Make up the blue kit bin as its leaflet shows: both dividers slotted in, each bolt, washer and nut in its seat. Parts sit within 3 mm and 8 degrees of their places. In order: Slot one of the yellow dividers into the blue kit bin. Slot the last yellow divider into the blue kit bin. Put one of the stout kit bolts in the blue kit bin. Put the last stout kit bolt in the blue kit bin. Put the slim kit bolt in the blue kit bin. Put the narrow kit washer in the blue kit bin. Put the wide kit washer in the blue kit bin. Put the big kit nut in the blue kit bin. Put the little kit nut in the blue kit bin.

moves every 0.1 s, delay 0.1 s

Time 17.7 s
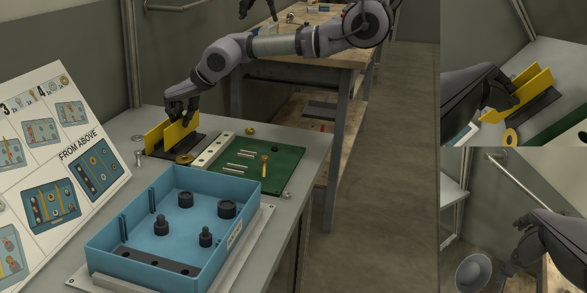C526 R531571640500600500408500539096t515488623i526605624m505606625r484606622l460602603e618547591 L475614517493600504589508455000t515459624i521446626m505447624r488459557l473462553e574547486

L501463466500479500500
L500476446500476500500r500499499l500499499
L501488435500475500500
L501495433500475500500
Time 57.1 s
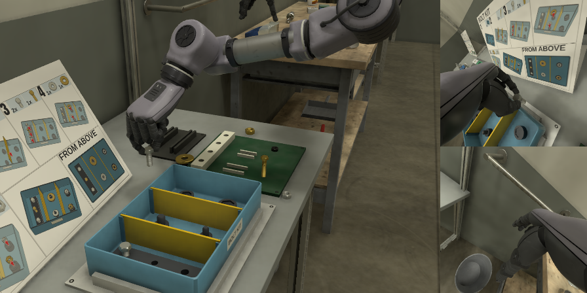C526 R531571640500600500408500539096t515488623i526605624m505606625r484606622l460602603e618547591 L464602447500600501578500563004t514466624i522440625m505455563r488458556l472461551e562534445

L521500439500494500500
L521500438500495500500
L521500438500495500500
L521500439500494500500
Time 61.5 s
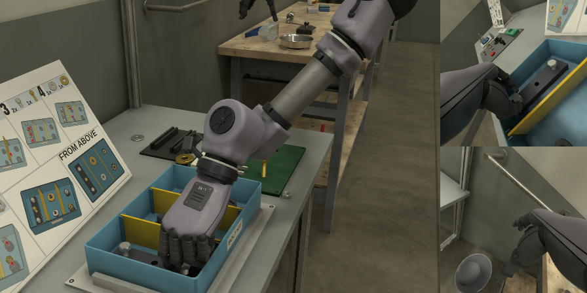C526 R531571640500600500408500539096t515488623i526605624m505606625r484606622l460602603e618547591 L485620388499600499558502581013t515473624i522434625m505456572r489460564l473462558e561523432

L500490499m500500501
L501481501500501500500t500503500i500498500
L502472504500503500500
L509473519500505500500
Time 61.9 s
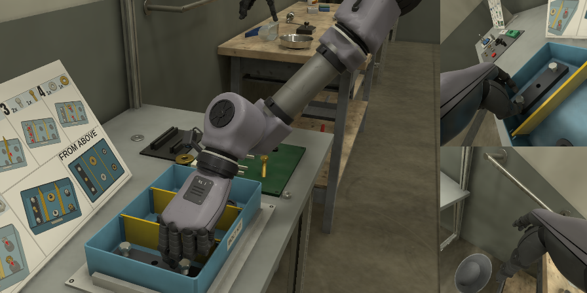C526 R531571640500600500408500539096t515488623i526605624m505606625r484606622l460602603e618547591 L485616388499600499558502581013t515473624i522434625m505457574r489460566l473463559e563519429

L517480538500507500500
L524489553501508499500
L526495559501509499500
L527498560501510500500
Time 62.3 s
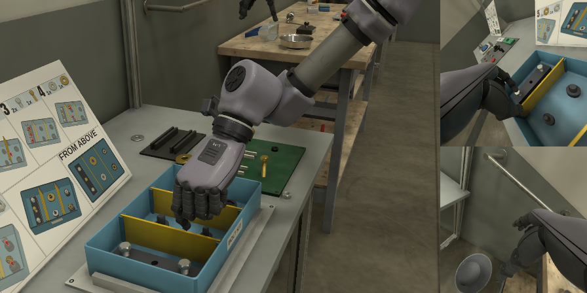C526 R531571640500600500408500539096t515488623i526605624m505606625r484606622l460602603e618547591 L491607402499600498566502575016t515476624i522432625m505457574r489460566l473463559e571507420

L528500560501510500500
L528500561501510499500
L526501560501509499500
L527501560501509500500
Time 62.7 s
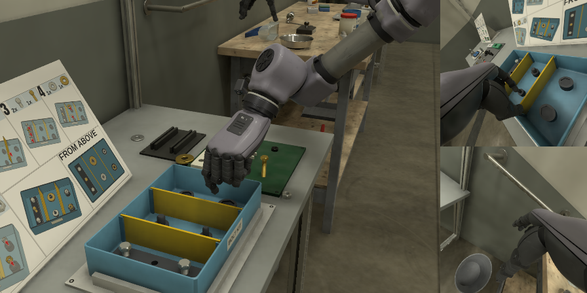C526 R531571640500600500408500539096t515488623i526605624m505606625r484606622l460602603e618547591 L503607426499600499575502566016t515476624i522432625m505457574r489460566l473463559e584510424

L528501560501509500500
L527500560501510500500
L526501559501510499500
L524502555501509499500
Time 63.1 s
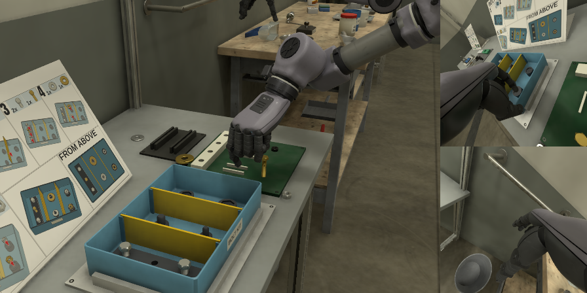C526 R531571640500600500408500539096t515488623i526605624m505606625r484606622l460602603e618547591 L514607451499600499583501555016t515476624i522432625m505457574r489460566l473463559e602519441

L520503547501507500500
L515505534501505500500
L510508520501503500500
L505508510501502500500
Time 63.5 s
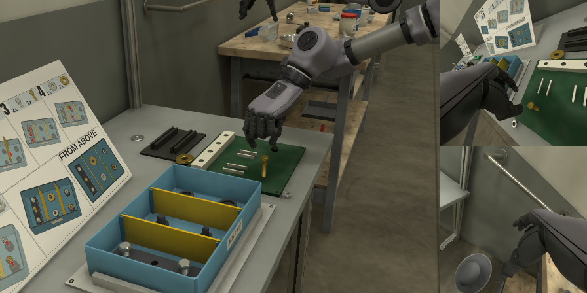C526 R531571640500600500408500539096t515488623i526605624m505606625r484606622l460602603e618547591 L522608471500600499589501546016t515476624i522432625m505457574r489460566l473463559e615524462

hold
hold
hold
L500505499
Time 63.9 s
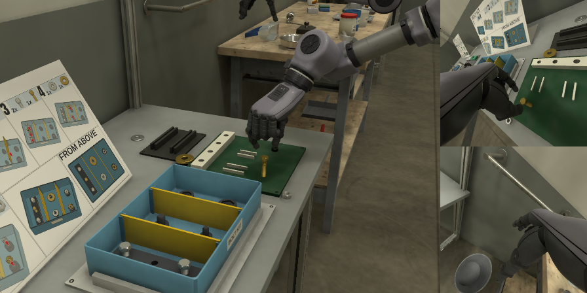C526 R531571640500600500408500539096t515488623i526605624m505606625r484606622l460602603e618547591 L524610474500600500589500545016t515476624i522432625m505457574r489460566l473463559e616525465

L500510500
L499515500
L499517500500501500500
L499514500
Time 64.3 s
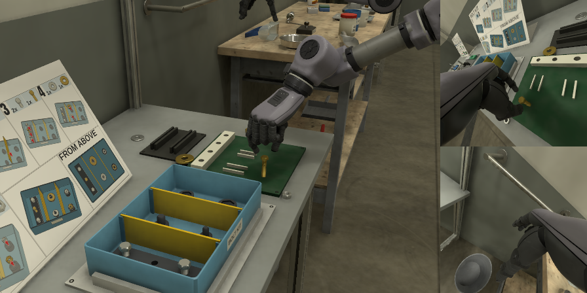C526 R531571640500600500408500539096t515488623i526605624m505606625r484606622l460602603e618547591 L524613474500600500589500545016t515476624i522432625m505457574r489460566l473463559e615526466

L500509500
L500504500
hold
hold
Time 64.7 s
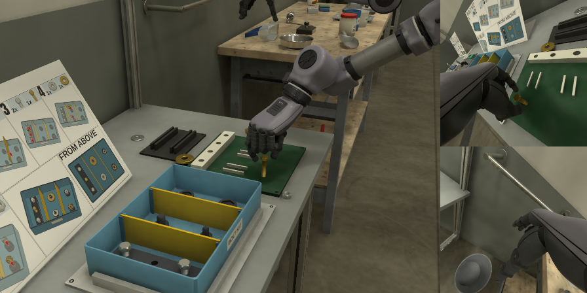C526 R531571640500600500408500539096t515488623i526605624m505606625r484606622l460602603e618547591 L523618474500600500590500544016t515476624i522432625m505457574r489460566l473463559e613528466

Lt500498500i500501500
Lt500495500i500504500
hold
Lt500496500i500504500
Lt500496500i500504500
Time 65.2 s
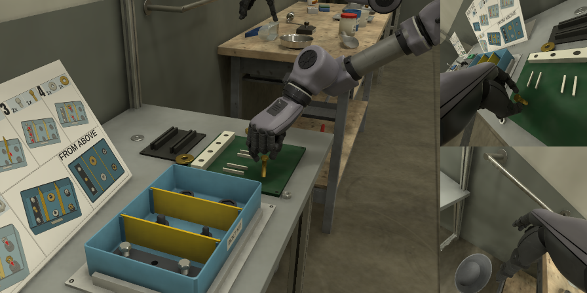C526 R531571640500600500408500539096t515488623i526605624m505606625r484606622l460602603e618547591 L523618473500600500590500544011t515471624i522436625m505457574r489460566l473463559e613528466

Li500504500
Lt500497500i500504500
Lt500496500i500504500
Li500505500
Lt500496499i499504499
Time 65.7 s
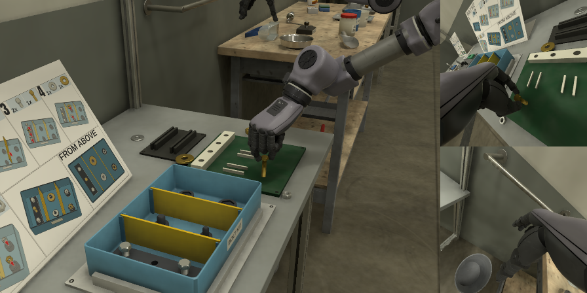C526 R531571640500600500408500539096t515488623i526605624m505606625r484606622l460602603e618547591 L523618473500600500590500544005t515468624i522440626m505457574r489460566l473463559e613528466

Lt501489496i499512495m500500497r500500498l500500498
Lt502481493i498519491r500500497
Lt503480492m500500497l500500497
Lt504479493i498519492m500500497r500500497
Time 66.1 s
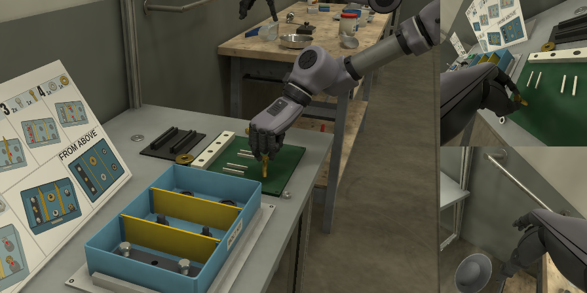C526 R531571640500600500408500539096t515488623i526605624m505606625r484606622l460602603e618547591 L524618473500600500590500544002t513466624i521442625m505457572r489460564l473463558e613528466

Lm500500497r500500497l500500498
Lt506480493m500500497l500500498
Li498520491m500500497r500500497l500500498
L500499500
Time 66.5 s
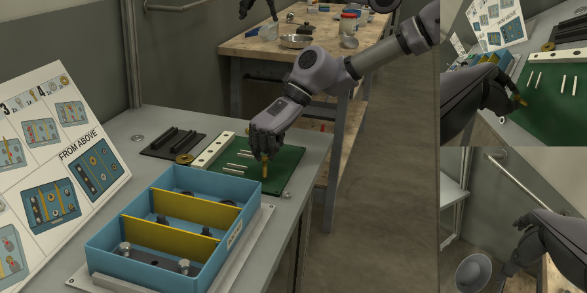C526 R531571640500600500408500539096t515488623i526605624m505606625r484606622l460602603e618547591 L523618473500600500590500544001t513465624i521442625m505457568r489460560l473463555e613528466

L500494500t506481493m500500497r500499497l500499498
L500488500
L500478500500499500500m500500497r500499498l500499498
L498470498500497500500
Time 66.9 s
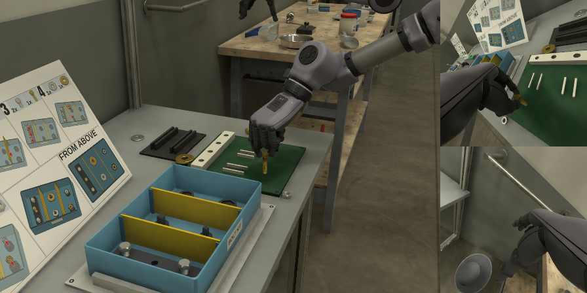C526 R531571640500600500408500539096t515488623i526605624m505606625r484606622l460602603e618547591 L523614473500600500590500544001t513465624i521442625m505457565r488459557l473462553e614527466

L491466485500495500500
L481466470500494500500t506481493m500499499r500498499l500499499
L472475456500494500500
L467486450500493500500
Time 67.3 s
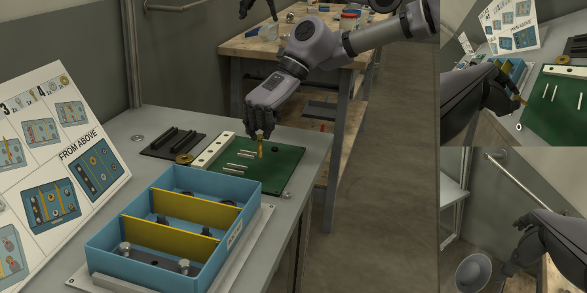C526 R531571641500600500408500539096t515488623i526605624m505606625r484606622l460602603e618547591 L520602467500600500587500550002t513465624i521442625m505456563r488458556l473461552e613522456

L465494445499493499500
L466498445499493499500
L465499445499493500500
L465499446499492501500
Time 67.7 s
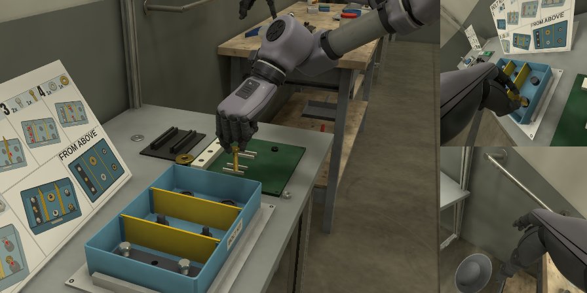C526 R531571640500600500408500539096t515488623i526605624m505606625r484606622l460602603e618547591 L504599443501600501581499559002t514466624i521442625m505456563r488457556l472461551e592512428

L465500445499492501500
L465500445500493500500
L465500446500493500500
L465500447499493500500
